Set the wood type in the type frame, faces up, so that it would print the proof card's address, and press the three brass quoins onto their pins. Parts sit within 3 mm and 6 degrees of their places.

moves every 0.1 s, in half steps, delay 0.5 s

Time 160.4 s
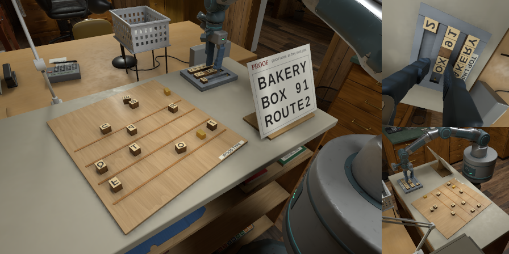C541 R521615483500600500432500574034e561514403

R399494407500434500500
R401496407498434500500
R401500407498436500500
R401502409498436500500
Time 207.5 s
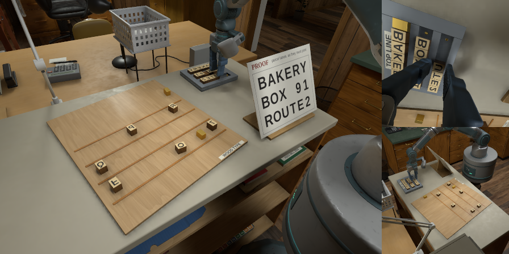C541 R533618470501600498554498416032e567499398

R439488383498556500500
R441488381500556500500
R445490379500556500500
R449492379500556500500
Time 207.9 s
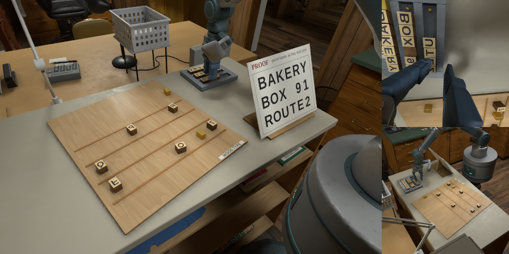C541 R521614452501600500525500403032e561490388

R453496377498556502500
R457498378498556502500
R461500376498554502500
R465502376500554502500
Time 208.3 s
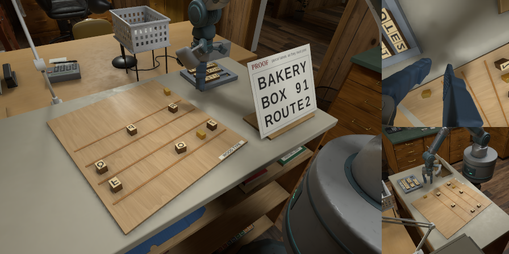C541 R509612429501600500485501401032e555482375

R469506374500552500500
R473510374498550500500
R479512384498546502500
R485514400498540502500
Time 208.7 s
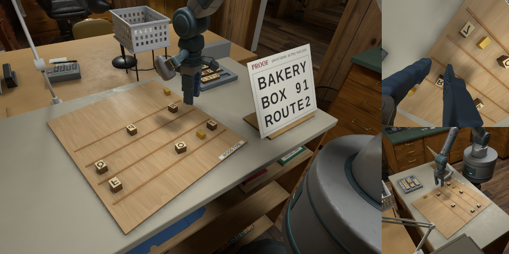C541 R500612405501600500449500414032e550477363

R491512424498530502500
R495512446498520500500
R498506472498510500500
hold
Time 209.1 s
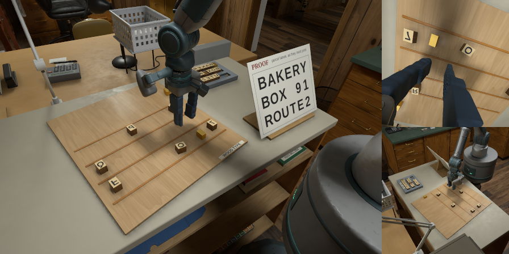C541 R493614380500600501422501437032e545474350

R502498500
hold
hold
hold
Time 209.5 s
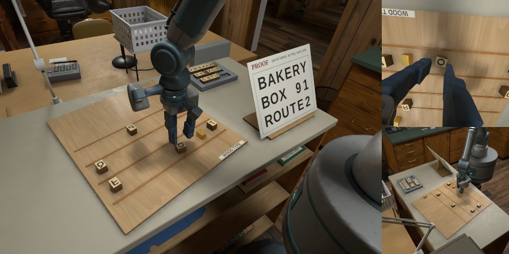C541 R492617367501600500413501450032e542474345

hold
R504496502
hold
R504498502
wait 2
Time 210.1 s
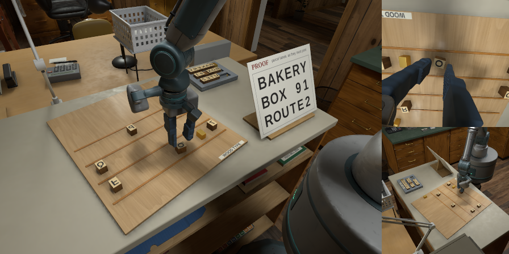C541 R491617367500600500413500450032e542474345

hold
hold
hold
hold
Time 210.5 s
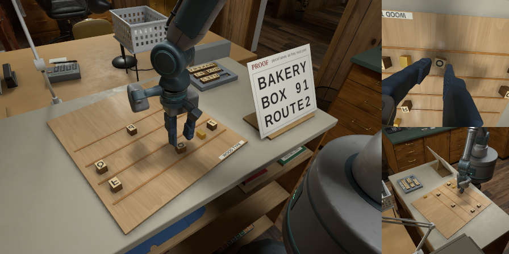C541 R492617368500600500413500450032e542474345

R502508500500502500500
R500520500
R500526500
R502524500
R506516500
R508510502
R506504502
hold
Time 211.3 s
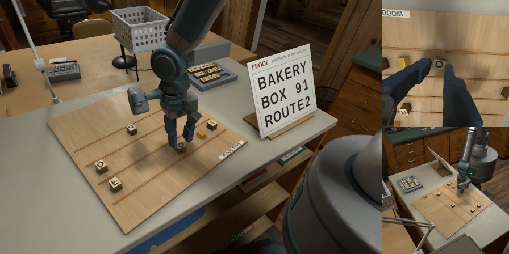C541 R491621368501600500413500451032e540476346

hold
hold
R502498500500500502487
hold
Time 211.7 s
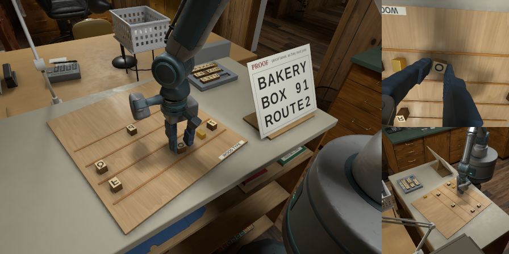C541 R492624368500600500413500451032e539478347

hold
R502496500
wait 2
R502484500
R504460500
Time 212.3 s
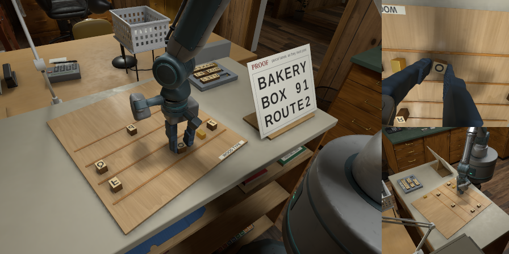C541 R492624368500600500413500451027e539478347

R510446516500508500500
R523452548500522498500
R535468586500538498500
R543478612500548500500
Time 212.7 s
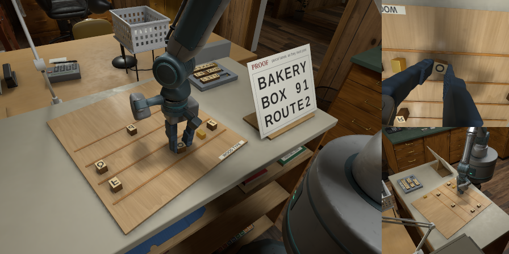C541 R492623368500600500413500451026e539477347

R549484625500554500500
R553486629502554500500
R553490629502554498500
R553492629502552498500
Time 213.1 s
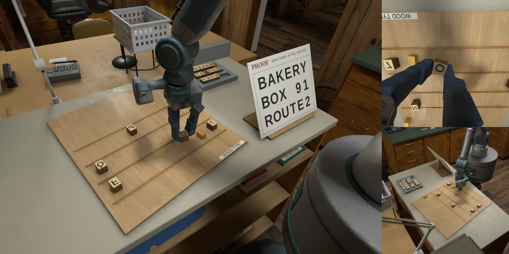C541 R495614377500600500407500463026e546473350

R551494629502552498500
R551494629502550500500
R551496629502550500500
R551498631502548500500
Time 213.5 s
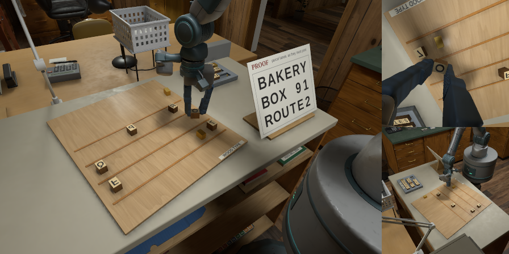C541 R505612402500600499400500500026e553474362

R551500631502548498500
R551500629502546498500
R549502627504544498500
R549502629504544500500
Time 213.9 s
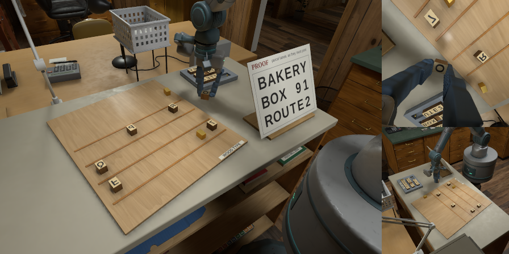C541 R516611429500600499406500535026e559479375

R547504623502540500500
R543506610502536500500
R531514582502526500500
R519520552504518500500
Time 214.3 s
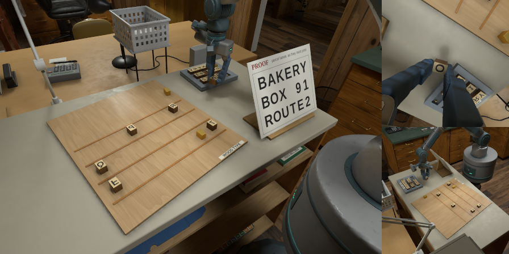C541 R526612455500600499423501564026e564489389

R508520524
hold
R500500498
hold
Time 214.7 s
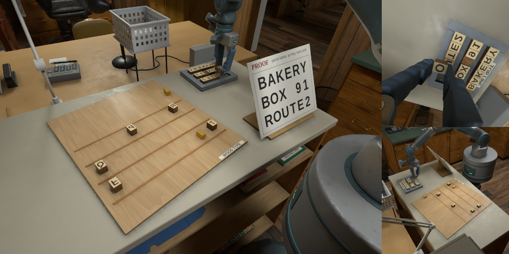C541 R535614477500600499441501581026e568502401

hold
hold
hold
hold
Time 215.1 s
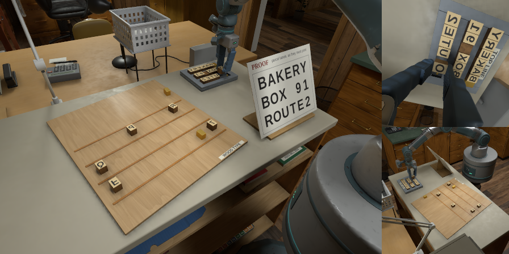C541 R536617481500600500444500583026e569505403

R498496496
R498496494
hold
hold
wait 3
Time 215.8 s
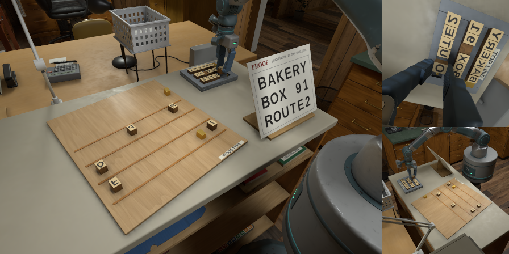C541 R536617481500600500444500583026e569505402

hold
R500508498
R500516498
R500522498
R500518498
R500516496502502500500
R498512496
R496508494
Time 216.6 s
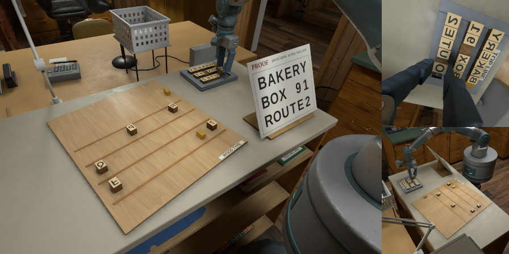C541 R536619480500600500444500583026e568506403

R496502494
hold
R498498496
hold
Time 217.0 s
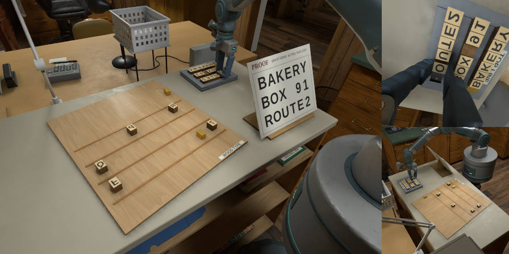C541 R536623480500600501445499583026e568508404

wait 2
R500498496500500502510
R500498496500500502507
hold
R500498498
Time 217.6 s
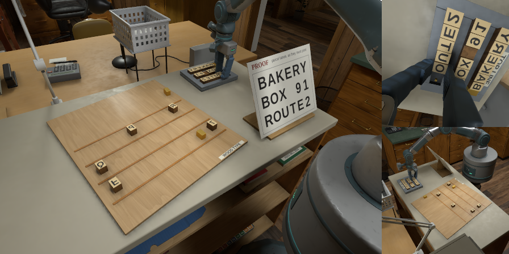C541 R535623480500600501445499583026e567508404

R500486498
R500464498
R488450484500498500500
R468452458500494500500
R445466429500492498500
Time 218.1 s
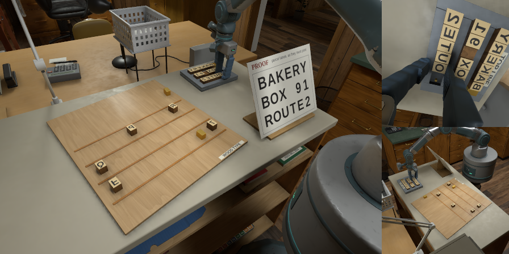C541 R535623480499600501445499583034e568508404

R427474409500490498500
R419482399500488500500
R417488395500486500500
R417494395498486500500
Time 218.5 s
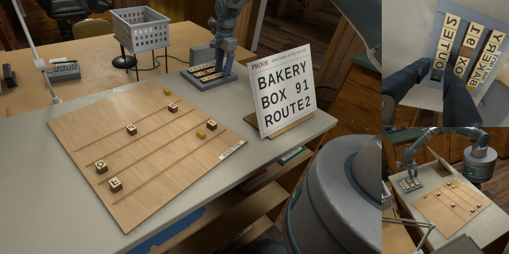C541 R534617478499600500444499583034e567503400

R415498395498486500500
R415502395498486500500
R415506395498484500500
R421508401498484500500
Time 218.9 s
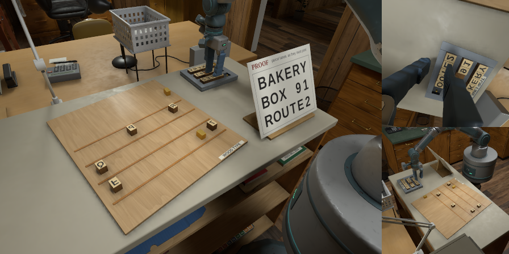C541 R519612461500600501438499578034e559493390

R431512411498486500500
R445514427500490502500
R459516446500492502500
R474512466
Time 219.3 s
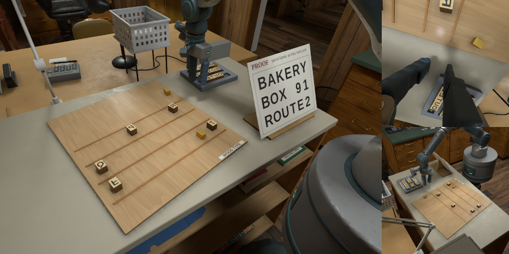C541 R501613440500600501430500572034e550490379

R490504484498498500500
R498498496
hold
hold
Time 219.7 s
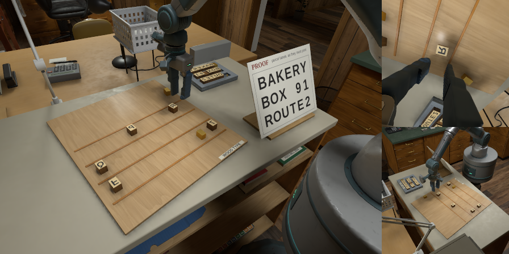C541 R488616424500600501424500565034e542490373

hold
hold
hold
R504498502
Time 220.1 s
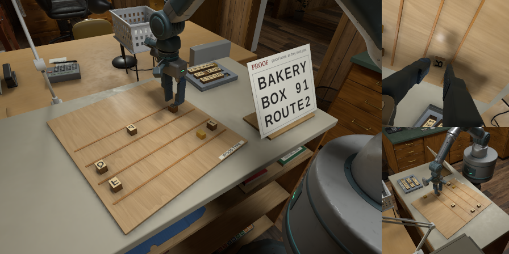C541 R485617421500600500423500564034e541491372

hold
hold
hold
hold
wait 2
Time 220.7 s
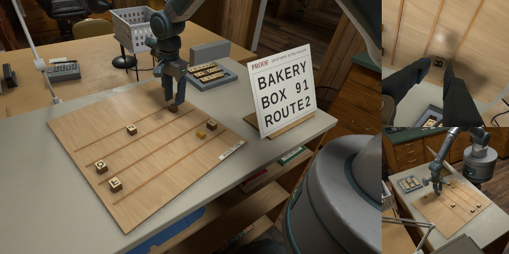C541 R485617421500600500423500564034e541491372

R502508498
R502520498500502500500
R504526498
R504524498
R504516496
R504512496
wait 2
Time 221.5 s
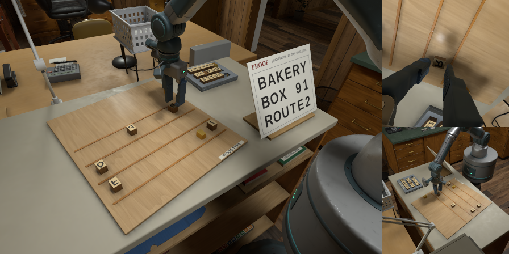C541 R485620421500600500424501564034e540493373

hold
R502498498500500502485
hold
R502496500500500500500
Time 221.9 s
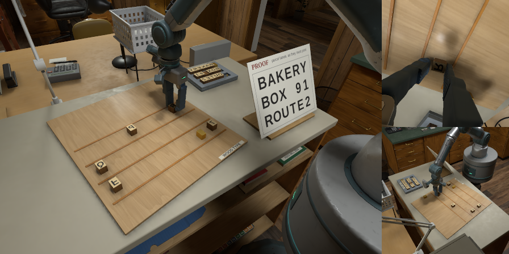C541 R486624421500600500424500565034e540494374

R502496500
hold
hold
R502494498
R502472498
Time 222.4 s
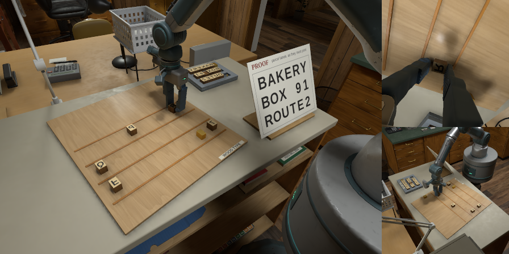C541 R486624420500600500424500565028e540494374

R506450502
R522444522500504500500
R543458546500508500500
R563470575500510500500
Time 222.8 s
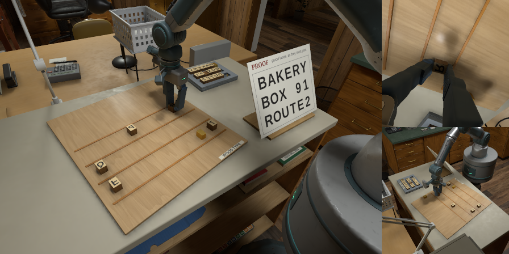C541 R486624421500600500424500564027e540494374

R577478589500512500500
R583484595500514500500
R583488593500514500500
R583492593502512498500
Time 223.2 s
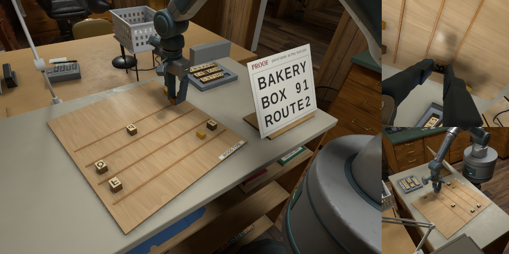C541 R490615425500600500425500566026e545489374

R583496593502512498500
R581498593502512500500
R581498595502512500500
R583500595502512500500
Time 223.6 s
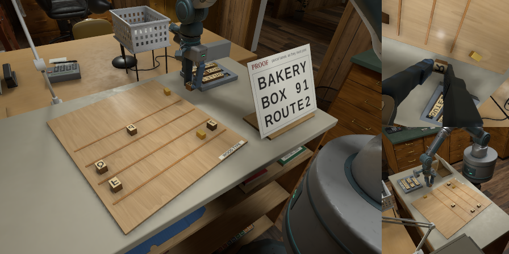C541 R506612443499600499432500573026e554490383

R581502593502510498500
R573506583502510498500
R561510571502508500500
R543516548502506500500
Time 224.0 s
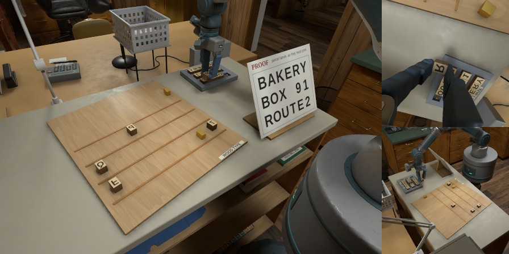C541 R522612463499600499438500578026e562494392

R526520526
R508514508
hold
hold
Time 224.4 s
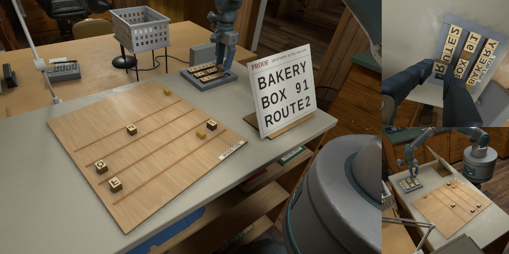C541 R537613480500600499443500582026e570503402

hold
hold
hold
R500498496
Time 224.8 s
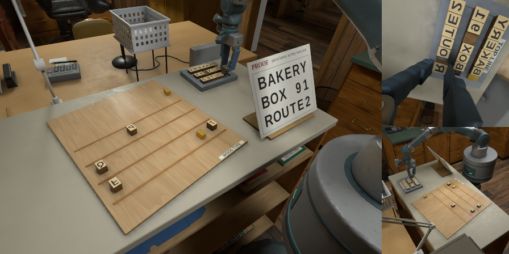C541 R541617484500600500444500583026e571507404

R500502496
R500512496
R500518496
R500520496502498502500
R498518496
R498516496
R498512496
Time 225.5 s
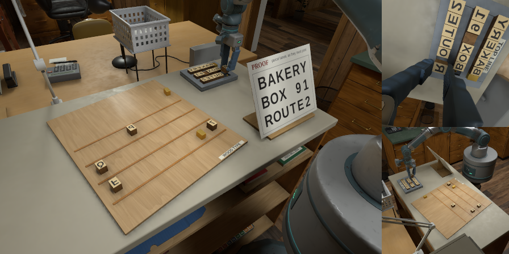C541 R541617484500600500444500583026e571507404

R496504496
R496500494
R496498496
hold
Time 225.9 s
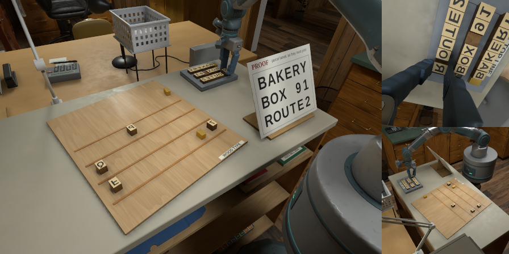C541 R540622484499600501444499583026e571509405

hold
R500498498500500500510
R500498498500500500507
hold
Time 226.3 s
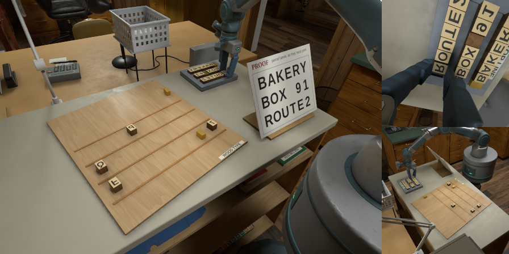C541 R540623483499600501444499583026e570509405

hold
R500494496
R500476496
R494454494
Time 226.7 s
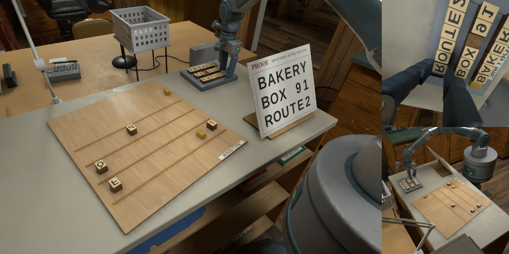C541 R540623483500600501444499583033e570510405

R468448480500502500500
R436460461
R403474441500502500500
R387482431500504500500
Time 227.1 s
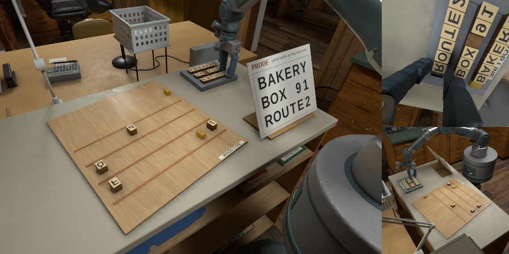C541 R540622483499600500444499583034e570509405

R379488427
R379496427498504500500
R377500427498504500500
R379506427
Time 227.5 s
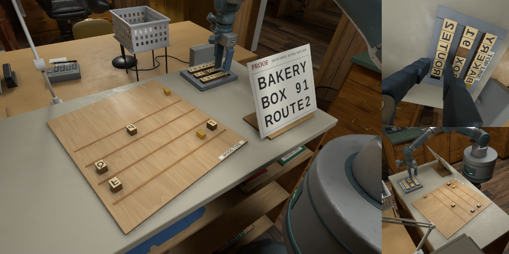C541 R528614477499600501445499583034e565503400

R389510433500502500500
R405514441500504500500
R428516455
R450514469
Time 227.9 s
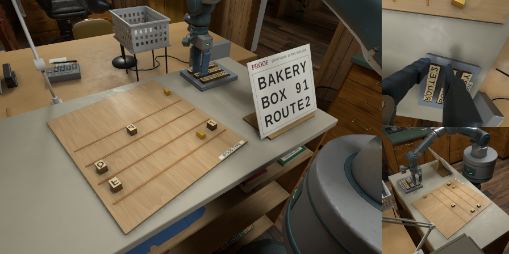C541 R504613463500600500447500585034e552504393

R476510484
R492502492
hold
hold
